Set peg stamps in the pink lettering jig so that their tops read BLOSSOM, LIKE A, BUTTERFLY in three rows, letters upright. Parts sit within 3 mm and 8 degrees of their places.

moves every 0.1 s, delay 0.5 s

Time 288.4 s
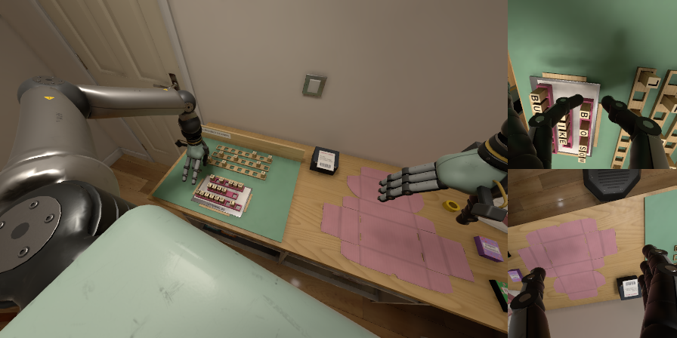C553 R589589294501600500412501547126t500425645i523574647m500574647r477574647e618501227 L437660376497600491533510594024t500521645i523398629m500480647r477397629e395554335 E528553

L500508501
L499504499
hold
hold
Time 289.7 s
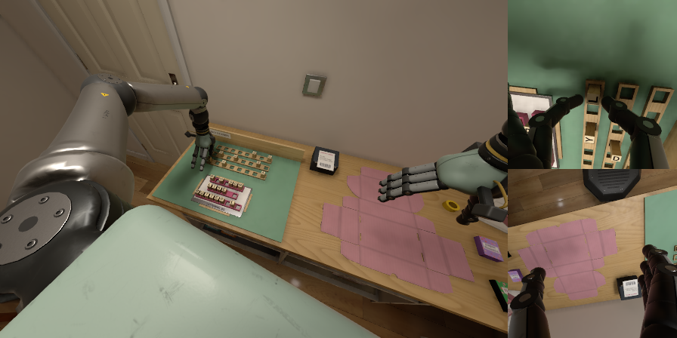C553 R589589293501600500412501547126t500425645i523574647m500574647r477574647e618501226 L439669396497600491533509594021t500520645i523398629m500481647r477397629e413559345 E528553

L500498499t500491496i500506505m500514494r500507506
L500492499i500506505m500513495r500506505
L500485498i500506505r500506505
L500476498i500506505r500506505
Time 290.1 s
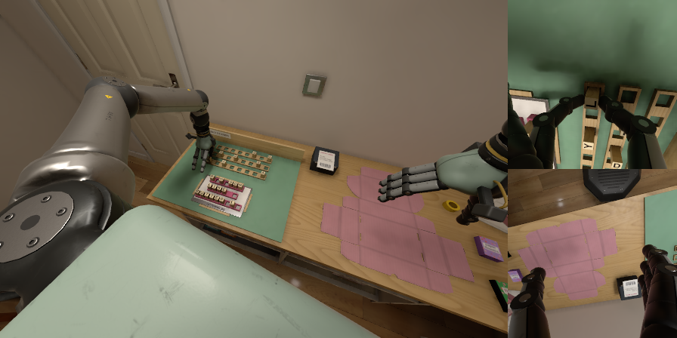C553 R589589293501600500412501547126t500425645i523574647m500574647r477574647e618501226 L438671396497600491533509594015t500517646i523398629m500483647r477397629e413559345 E528553

L501471498500499500500i500507505r500507505
L502475495500492500500
L503484492500483501500
L505489489500472500500i500504502r500503502
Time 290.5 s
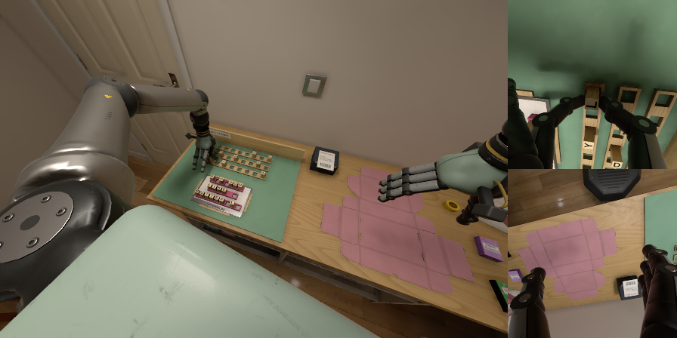C553 R589589293501600499412501547126t500425645i523574647m500574647r477574647e618501226 L438669396497600491533509594013t500516645i523403634m500485646r477404635e412558344 E528553

L506492485500463500500
L506493482500456500500i500504502e484502492
L507494481500452500500i500505503e484501491
L508495480500449500500e484502489
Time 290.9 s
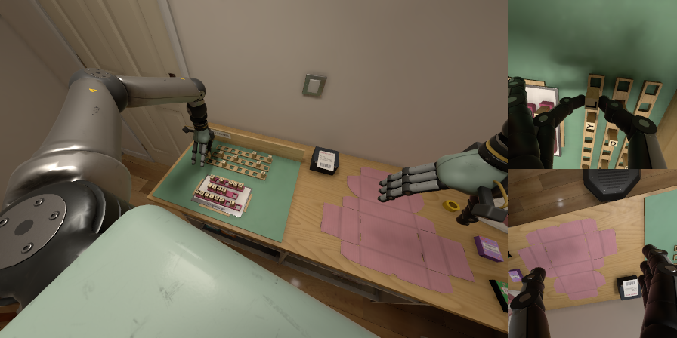C553 R589589293501600500412501547126t500425645i523574647m500574647r477574647e618501226 L439659396498600492525509596013t500516645i523411640m500485646r477410640e408554343 E528553

L508496480500449500500
L508496480500450500500
L508497481500450500500
L508498480500449500500
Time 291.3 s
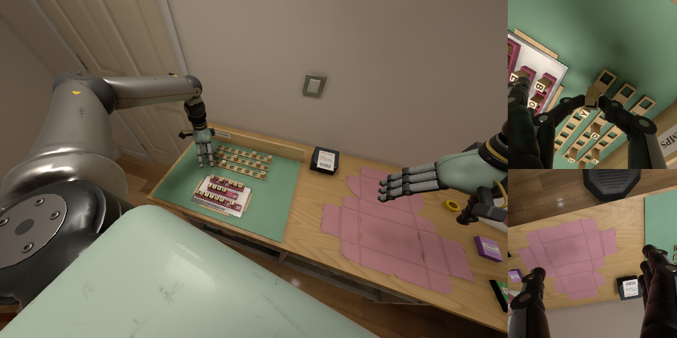C553 R589589293501600499412501547126t500425645i523574647m500574647r477574647e618501226 L441656389502600492468508594013t500516645i523415642m500485646r477413641e401555338 E528553

L508499480500449500500
L509500480500449500500
L509501481499450500500e496500497
L509502481499450500500e498499498
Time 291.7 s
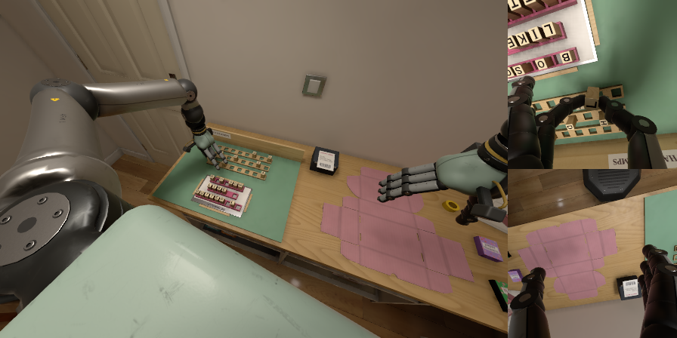C553 R589590293500600500412501547126t500425645i523574647m500574647r477574647e618502227 L445654382506600495416508554013t500516645i523418644m500485646r477413641e395556334 E528553

L509502481500450500500e500502500
L507503483500456500500e502502502
L506504485499462500500
L505505489499472500500
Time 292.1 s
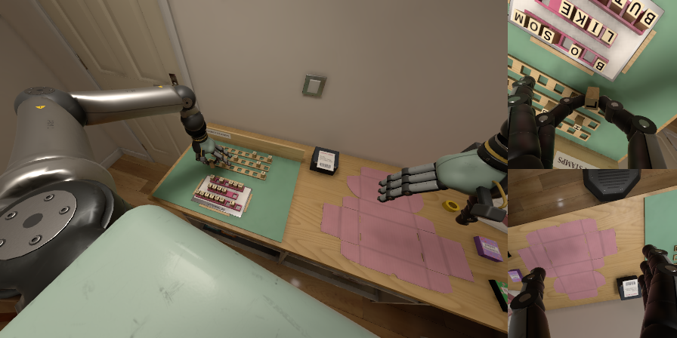C553 R589590294501600500412501547126t500425645i523574647m500574647r477574647e618502227 L449654374507600502404507472013t500516645i523419644m500485646r477413641e389558330 E528553

L503506492500482500500
L502503496500491500500
L500501498
hold
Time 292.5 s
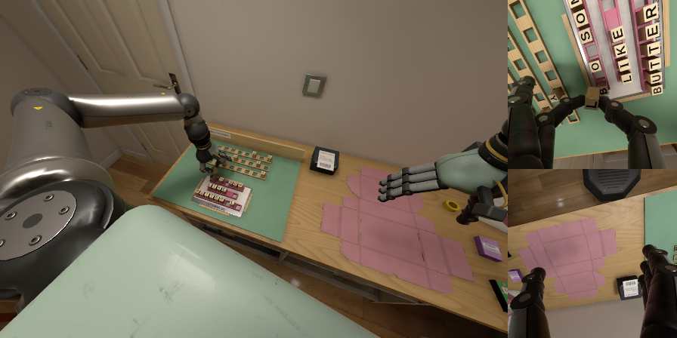C553 R589589294500600500412501547126t500425645i523574647m500574647r477574647e618501227 L452655367504600505445507417013t500516645i523419644m500485646r477413641e389558330 E528553

L500499499
L500500499
L500509498501499500500
L500518497502499500500
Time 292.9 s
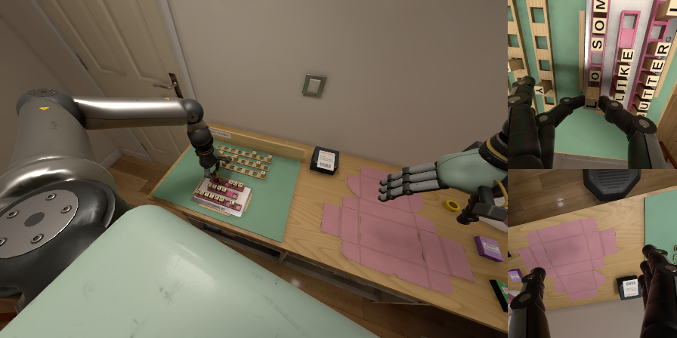C553 R589589294501600500412501547126t500425645i523574647m500574647r477574647e618501227 L453658364503600506466506406013t500516645i523419644m500485646r477413641e390559330 E528553

L500520498
L500519499t500494498m500510497
L500514499t500498499m500503499
L500508499t500501500m500499500
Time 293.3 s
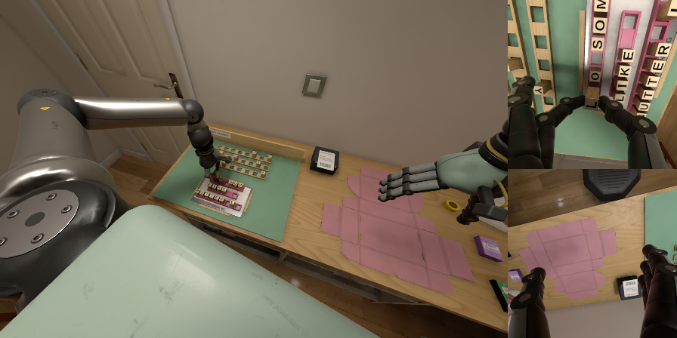C553 R589589294501600500412501547126t500425645i523574647m500574647r477574647e618501227 L453658364503600506466506406013t500516645i523419644m500485646r477413641e390559330 E528553

hold
Lt500501500
Lt500501500m500499500
Lt500503500m500497500
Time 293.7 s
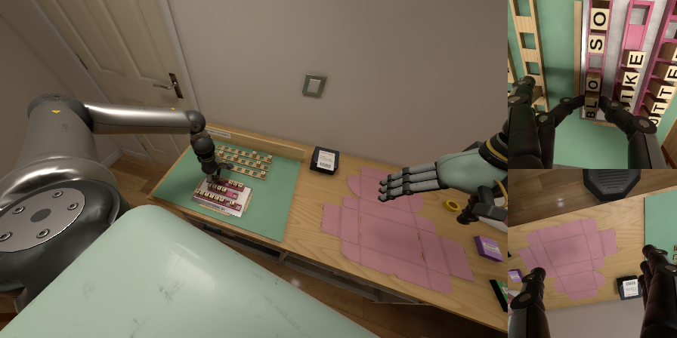C553 R589589294501600500412501547126t500425645i523574647m500574647r477574647e618501227 L453668364503600507467507406014t500516645i523419644m500484646r477413641e391563331 E528553

Lt500503500
Lt500503500i500495497r500496498
L500498499i500488493r500492494
L500491499i500484490r500490492
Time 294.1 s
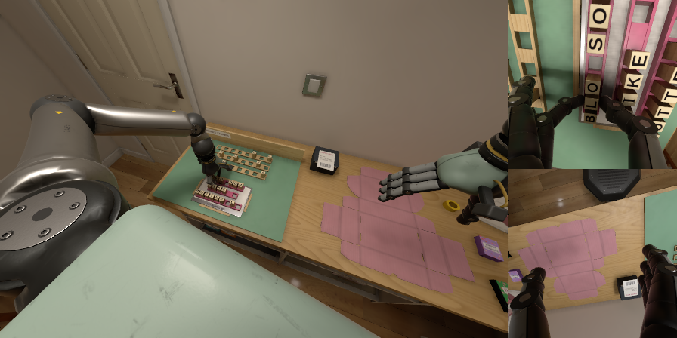C553 R589589294501600500412501547126t500425645i523574647m500574647r477574647e618501227 L453669364503600507467508406017t500517645i523419644m500483647r477413641e391563331 E528553

L501484501t500501500i500486490r500492494
L503482512
L505485526i500494494
L509490543r500496496
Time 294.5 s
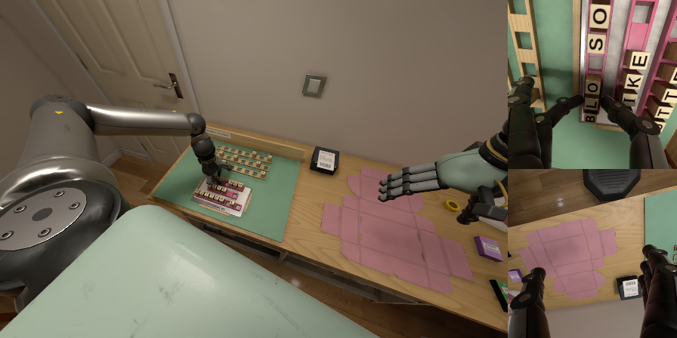C553 R589589294500600500412501547126t500425645i523574647m500574647r477574647e618501227 L453669364503600507467508406022t500520645i523413641m500480647r477410639e391563331 E528553

L512496552501500500500i500496497r500496496e532498523
L510502544
L506506530r500498498
L502508513i500499499
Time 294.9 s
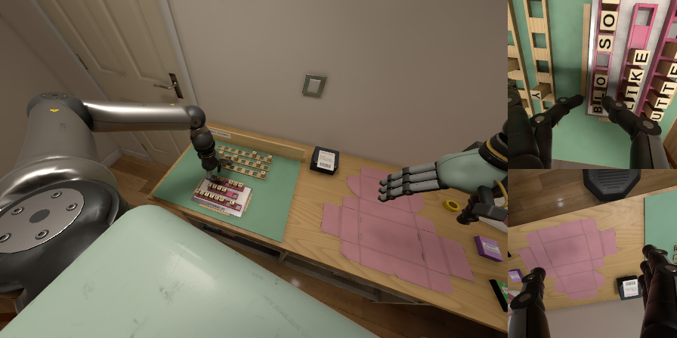C553 R589589294501600500412501547126t500425645i523574647m500574647r477574647e618501227 L454662370503600507467508406023t500521645i523400632m500480647r477403634e393561333 E528553

L501507502r500497497
L500504498
L500501498r500495496
hold
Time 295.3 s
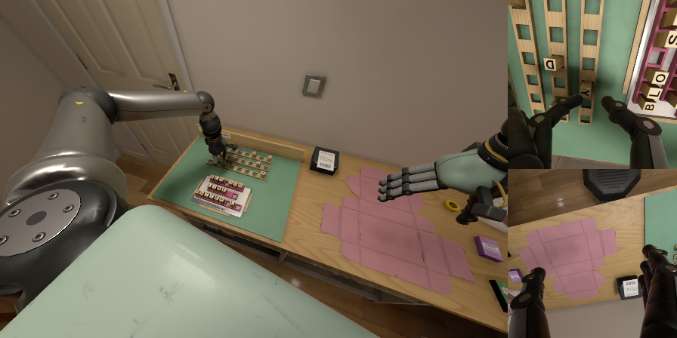C553 R589590293500600499412501547126t500425645i523574647m500574647r477574647e618501226 L458664388503600507467508406023t500521645i523398629m500480647r477404635e403562340 E528553

Lr500495496
L500500499r500496496
L500505499r500496497
L500510499t500498500m500502500
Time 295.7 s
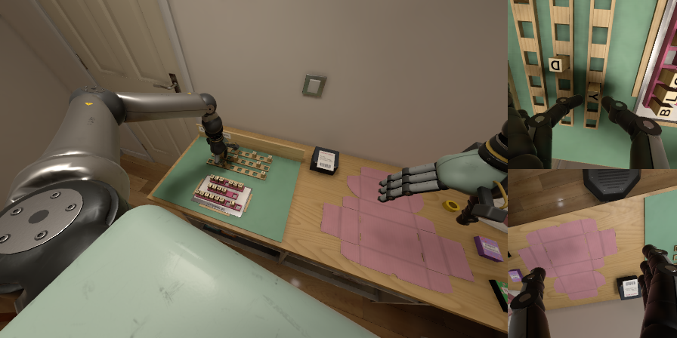C553 R589589293501600500412501547126t500425645i523574647m500574647r477574647e618502227 L458666390503600508467508406023t500521645i523398629m500480647r477404635e405563341 E528553

L500510499t500495500m500505500
L500507499t500495500
Lt500495500m500505500
L500500498t500497500m500505500
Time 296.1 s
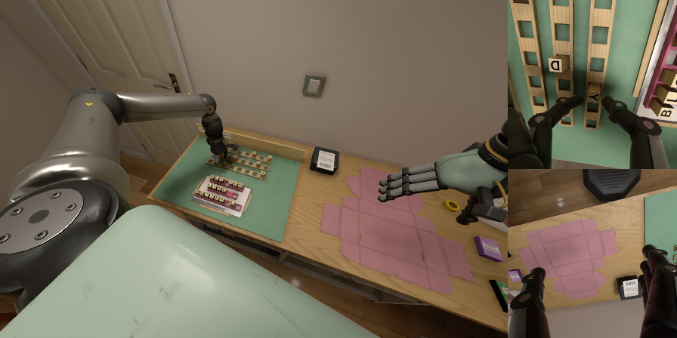C553 R589590293500600500412501547126t500425645i523574647m500574647r477574647e618501226 L458666390503600508467508406023t500521645i523398629m500480647r477401632e405563341 E528553

Lt500498499m500504498r500501500
Lt500495497i500504503m500509496r500504503
L500498499t500491496i500506505m500513494r500506505
L500492499i500506505m500512495r500506505
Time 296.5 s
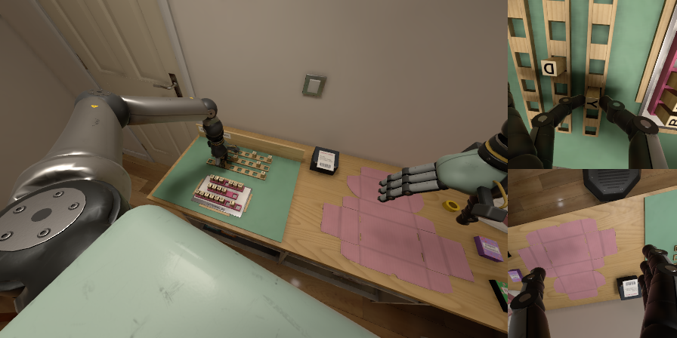C553 R589589293501600500412501547126t500425645i523574647m500574647r477574647e618501226 L458671389503600508467508406016t500518645i523398629m500484647r477398629e406565341 E528553

L500485499i500506505r500506505
L500476499i500506505r500507505
L501471498500502500500i500507505r500507504
L503476493500508500500i500507504r500507504
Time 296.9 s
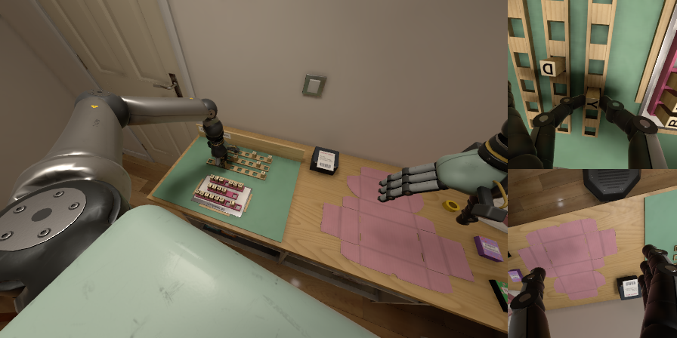C553 R589589293501600500412501547126t500425645i523574647m500574647r477574647e618501227 L458671389503600508467508406014t500517645i523400631m500485646r477400631e406565341 E528553

L504484488500517500500i500504503r500507504
L506489480499528500500i500505503r500506504e496492499
L509491474499537500500i500505503r500506503e495491497
L510493470500545500500i500502501r500506503
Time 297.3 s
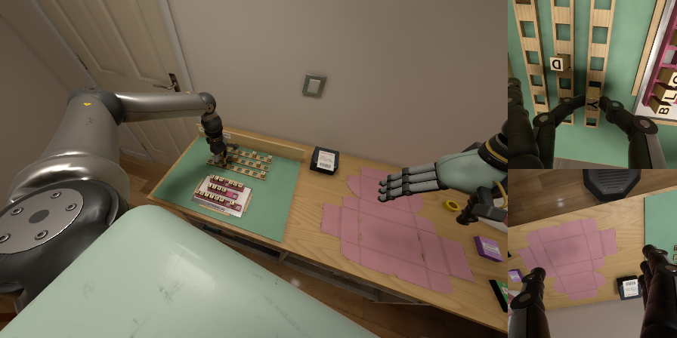C553 R589589293501600500412501547126t500425645i523574647m500574647r477574647e618501226 L458662389503600508466509406013t500516644i523408638m500486646r477409638e404562340 E528553

L511494467500549500500i500502501r500506503
L511495466500549501500
L512495467500550501500
L513497467500551500500e504495504
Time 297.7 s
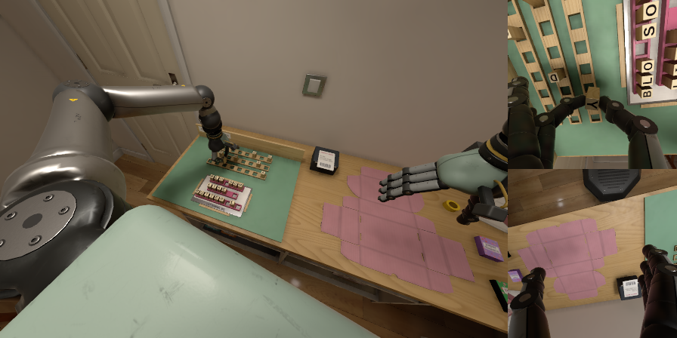C553 R589589293500600499412501547126t500425645i523574647m500574647r477574647e618501226 L460656383505600506438508422013t500516644i523414642m500486646r477416642e401558339 E528553

L512498467499550500500
L512498467500550501500i500502501
L512499466500550501500
L511500466500549500500
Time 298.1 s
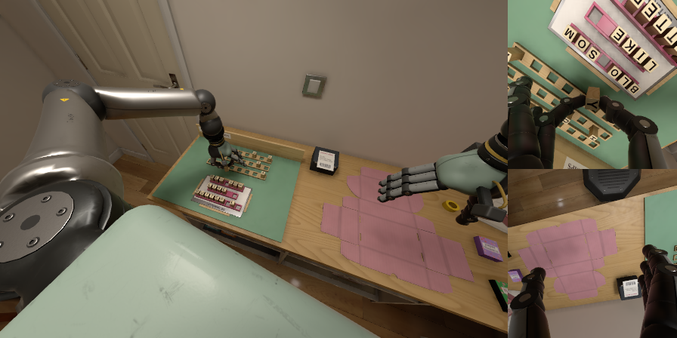C553 R589590293501600500412501547126t500425645i523574647m500574647r477574647e618502227 L466654368508600501401508493013t500516644i523416643m500486646r477422645e399557337 E528553

L512501466500550500500e515498509
L512502467500550501500e521497512
L512503467500549501500e523498513
L510504471500543500500e520500510
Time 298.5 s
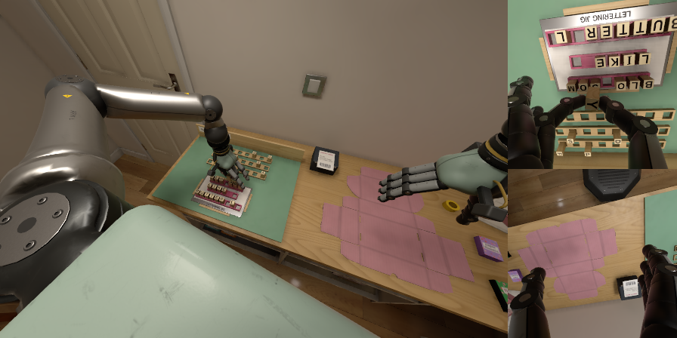C553 R589589294500600500412501547126t500425645i523574647m500574647r477574647e618501227 L471654355506600496418507557013t500516644i523417643m500486646r477423645e400556338 E528553

L508504475499537500500e519500509
L506505481500528500500
L504506487500518500500
L502504493500509500500
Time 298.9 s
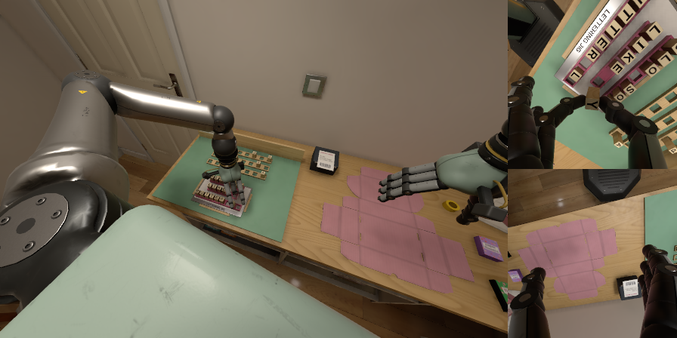C553 R589589294501600500412501547126t500425645i523574647m500574647r477574647e618501227 L477655339500600493489507599013t500516644i523418644m500486646r477423645e409555343 E528553

hold
hold
hold
hold
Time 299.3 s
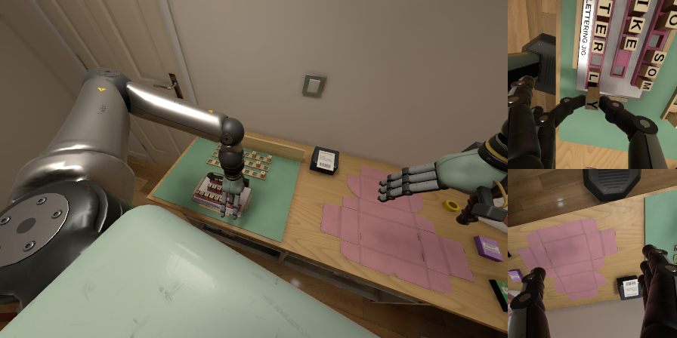C553 R589589294500600500412501547126t500425645i523574647m500574647r477574647e618501227 L479657330497600493532507595013t500516644i523418644m500486646r477423645e416556346 E528553

hold
L499500500
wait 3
L500509499
L500518499499500500500
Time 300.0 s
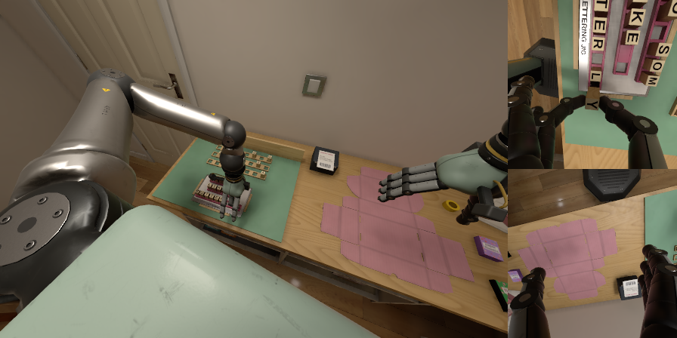C553 R589589294500600500412501547126t500425645i523574647m500574647r477574647e618501227 L480658330497600493534507594013t500516644i523418644m500486646r477423645e416556346 E528553

L500521499
L499519499t500494498i500501500m500509497
L500514499t500498499m500503499
L500508499t500501500i500499500m500499500
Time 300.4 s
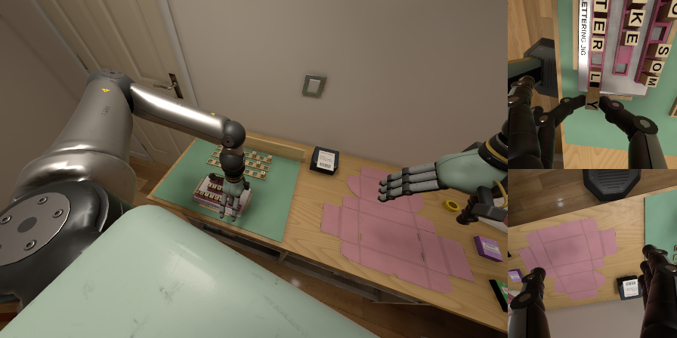C553 R589589294500600500412501547126t500425645i523574647m500574647r477574647e618501227 L479660330497600493534507594013t500516644i523418644m500486646r477423645e416557347 E528553

L500503499i500499500
Lt500501500
Lt500501500m500499500
Lt500503500m500498500
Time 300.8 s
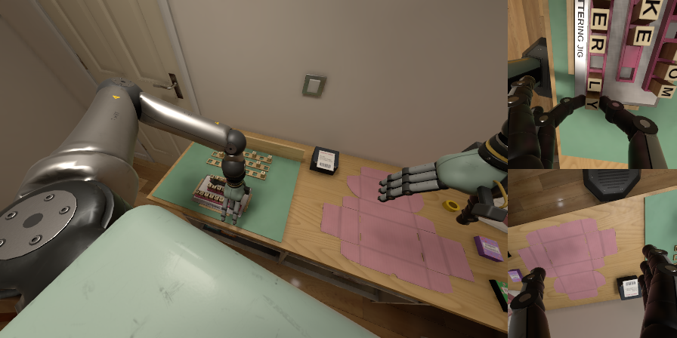C553 R589589293500600500412501547126t500425645i523574647m500574647r477574647e618501227 L479668330497600492534508594014t500517644i523419644m500485646r477423645e418562347 E528553

L500498499m500497500
L500491499i500495497m500498500r500494497
L500484500i500489493r500486492
L504483506t500501500i500489493m500499500r500486492
L510485514i500489492r500487492
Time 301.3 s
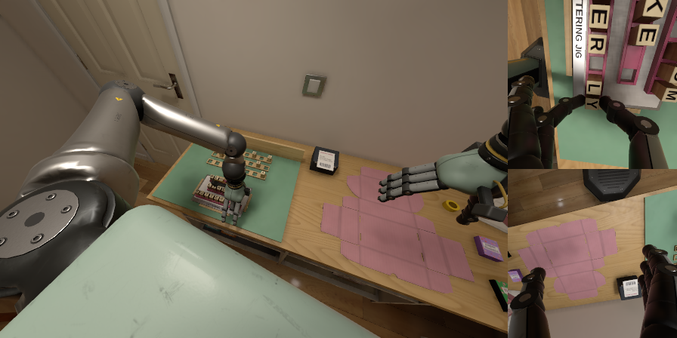C553 R589589294500600500412501547126t500425645i523574647m500574647r477574647e618501227 L479669330497600492534508594018t500519645i523418644m500483646r477423645e418562347 E528553

L518489524i500490492r500490493
L524492534i500492493r500491493e524492508
L528495540i500494495r500493494e530492509
L529497542r500495496
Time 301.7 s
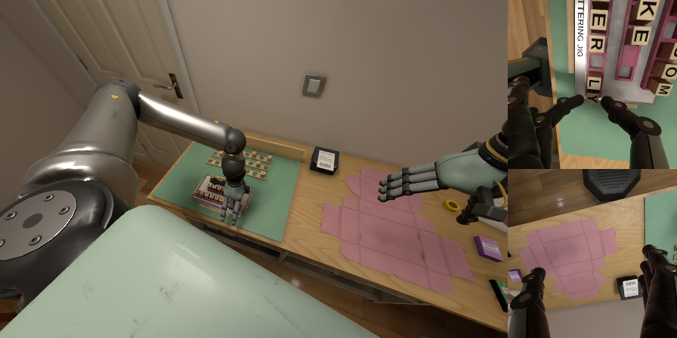C553 R589589294500600500412501547126t500425645i523574647m500574647r477574647e618501227 L480664332497600493534508594022t500521645i523409639m500481646r477412639e417560347 E528553

L530499543500500500500
L530501543
L526502538500500500500
L522503532
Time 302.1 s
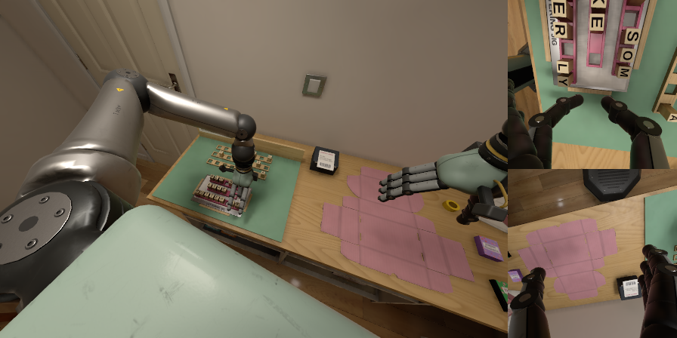C553 R589589294500600500412501547126t500425645i523574647m500574647r477574647e618501227 L490660346497600492534508594023t500521645i523399630m500480646r477400631e426556350 E528553

L516505523
L510507515
L504509507
L500509501
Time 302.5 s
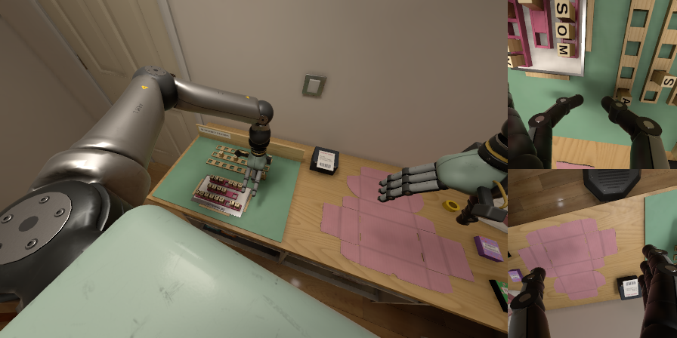C553 R589590293501600500412501547126t500425645i523574647m500574647r477574647e618501226 L502661364497600491534510594023t500521645i523397629m500480646r477398629e441557352 E528553

L499505499
hold
hold
hold
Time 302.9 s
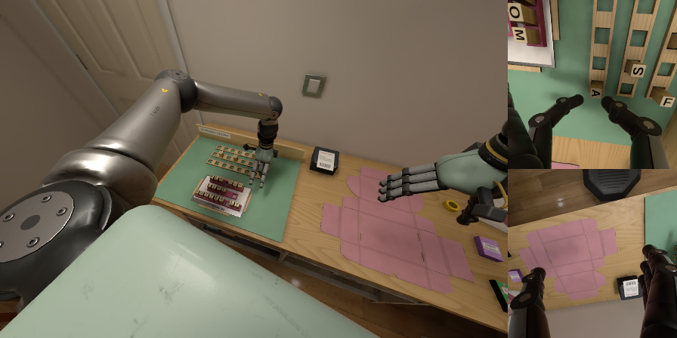C553 R589590293500600500412501547126t500425645i523574647m500574647r477574647e618501226 L507665372496600491534510594023t500521645i523397629m500480646r477398629e449559352 E528553

L500506499
L500511500t500499500m500501500
L499511500t500496500m500505500
L499507499
Lt500496500m500505500
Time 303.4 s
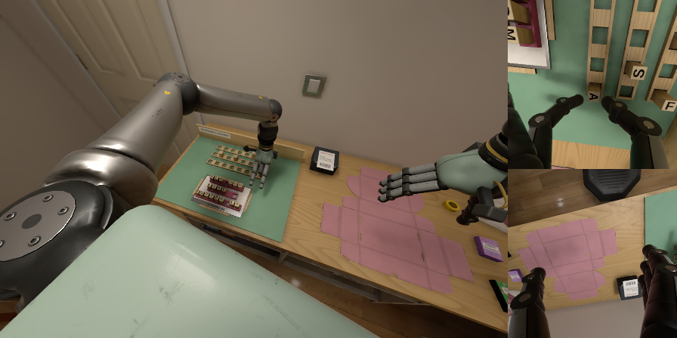C553 R589589293500600500412501547126t500425645i523574647m500574647r477574647e618501226 L507666372497600491534509594023t500521645i523397629m500480646r477398629e449560352 E528553

L499500499t500496500m500505500
Lt500499500m500503499
Lt500496498i500503503m500507497r500503503
L499498499t500493497i500506505m500512495r500506505
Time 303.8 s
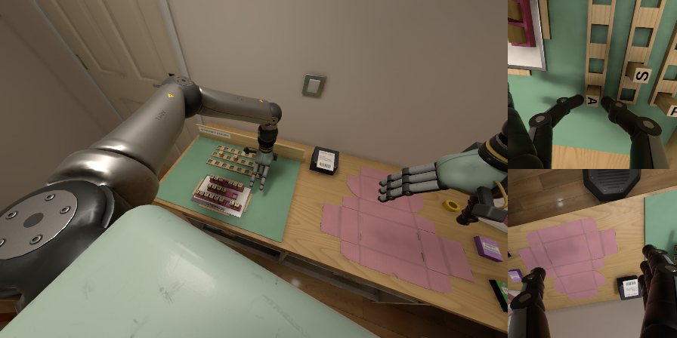C553 R589590293500600500412501547126t500425645i523574647m500574647r477574647e618501226 L508670372497600491534509594019t500519645i523397629m500483647r477398629e451563352 E528553

L499493499t500492497i500506505m500512495r500506505
L500485499t500492497i500506505m500512495r500506505
L500476499i500506505r500506505e499486501
L498471498i500506505r500507505e497482502
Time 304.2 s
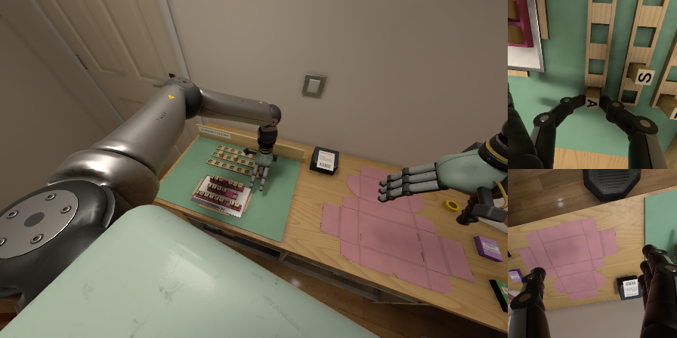C553 R589589293500600500412501547126t500425645i523574647m500574647r477574647e618501226 L508671372497600491534509594015t500518645i523397629m500485647r477398629e451563352 E528553

L492476492t500492497i500506504r500507505
L484485485
L473490477i500503502r500504503
L463493470500500500500i500504503r500502501
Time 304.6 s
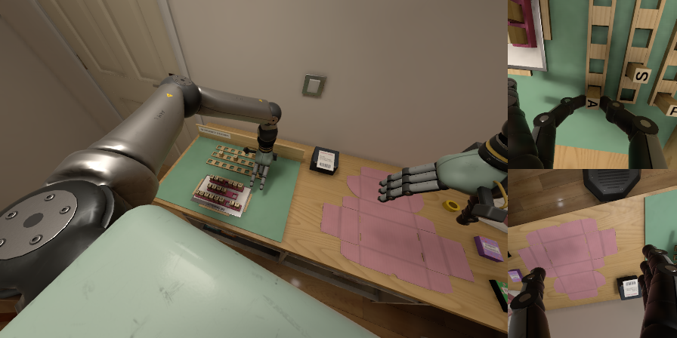C553 R589589293500600500412501547126t500425645i523574647m500574647r477574647e618501226 L508667372497600491534509594013t500517645i523404635m500486646r477404635e449559352 E528553

L457495464501500500500
L455497462i500501501r500499499
L458500464i500498499e458499489
L466502470500500500500e467501489
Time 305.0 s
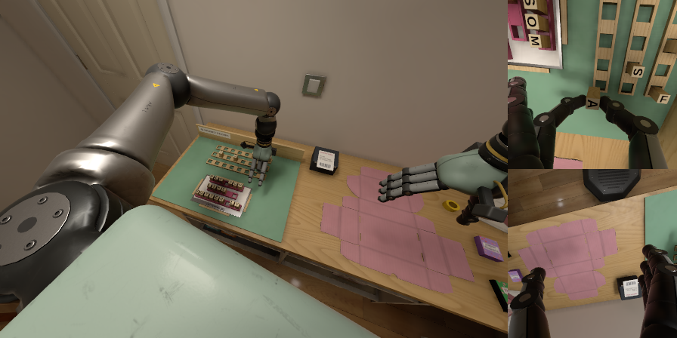C553 R589589293500600500412500547126t500425645i523574647m500574647r477574647e618501226 L503658368497600492534509594013t500517644i523411640m500486646r477411640e439554352 E528553

L476504478e477502492
L484505485
L491504492
hold
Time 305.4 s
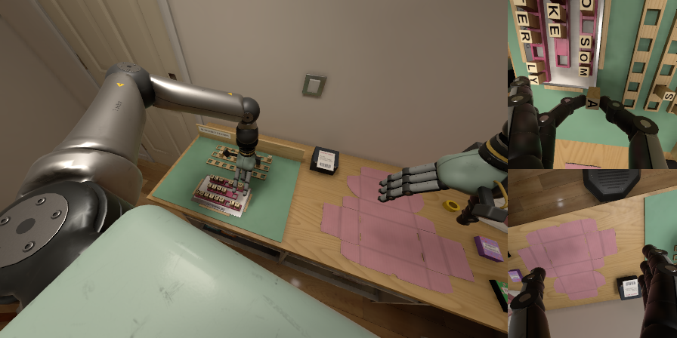C553 R589589293500600500412501547126t500425645i523574647m500574647r477574647e618502226 L485656352497600493534507594013t500517644i523413642m500486646r477416643e419554347 E528553

L500499499
hold
L500500499
L500509499
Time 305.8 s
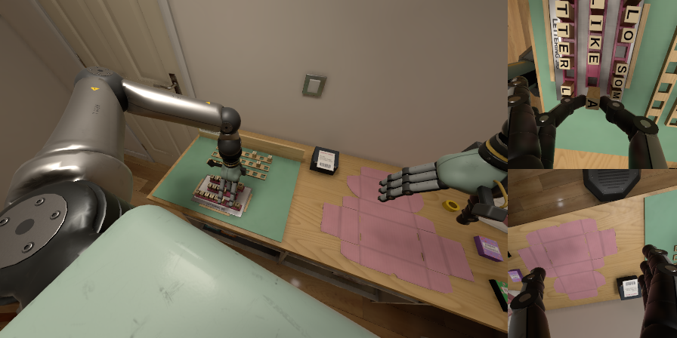C553 R589589294500600500412501547126t500425645i523574647m500574647r477574647e618501227 L475658345497600494534507594013t500517644i523411640m500486646r477416643e412555345 E528553

L500518499
L500521499
L500519499t500494498m500509497r500496498
L500513499t500498499m500503499r500499499
L500508499t500501500m500499500r500501500
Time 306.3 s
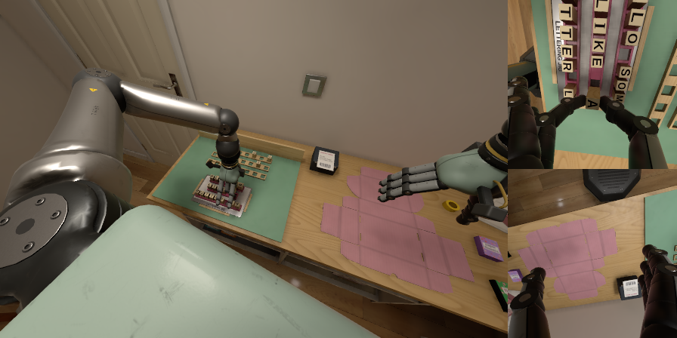C553 R589589294500600500412501547126t500425645i523574647m500574647r477574647e618501227 L475659344497600493534507594013t500517644i523411640m500486646r477416643e411556344 E528553

hold
Lt500501500
Lt500501500m500499500r500498500
Lt500503500i500498498m500496500r500496498
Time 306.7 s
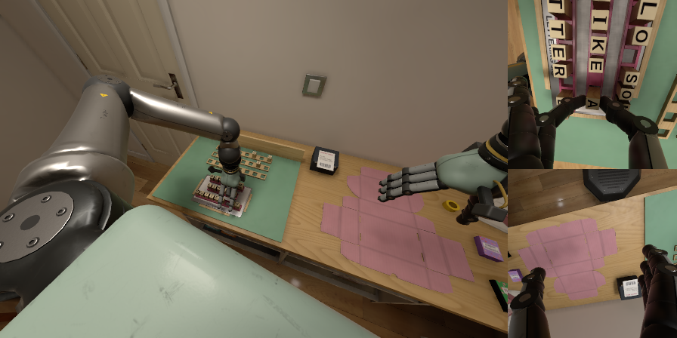C553 R589589293500600500412501547126t500425645i523574647m500574647r477574647e618501227 L475667344497600493534508594013t500517644i523411640m500486646r477415642e413560345 E528553

Lt500503500
L500498499t500502500i500494496r500494496
L500491499i500491494r500490493
L500484500i500491493r500490493
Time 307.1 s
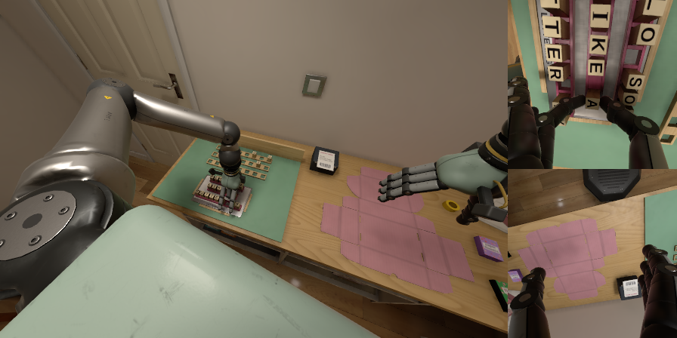C553 R589589293500600500412501547126t500425645i523574647m500574647r477574647e618501227 L475669344497600493534507594017t500519645i523411640m500484646r477417643e413560345 E528553

L504482506r500491493
L510485515r500494495
L518489526499500500500i500496496r500496496e521493509
L523493536r500497497e529492510
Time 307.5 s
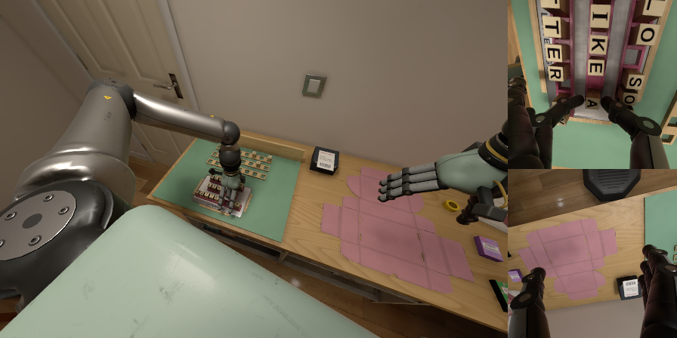C553 R589589293500600500412501547126t500425645i523574647m500574647r477574647e618501227 L475668344497600493534507594023t500521645i523407637m500481646r477411640e413560345 E528553

L527495543r500497497
L529497545i500493494r500497498
L530498546500500500500
L529500546i500496496r500497497
